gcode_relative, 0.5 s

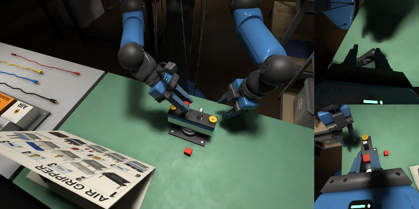R 591 32 1003, 24 72 -65, 95 -32 0, 23. L 546 175 925, -13 -31 -94, 97 17 -20, 50. Base. Camera 913 6 1433, -59 -13 -80, -10 99 -8

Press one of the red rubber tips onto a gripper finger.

T1 G91 G1 X0.2 Y-0.1 Z2.9 A0.0 B0.3 C0.0 S38.4
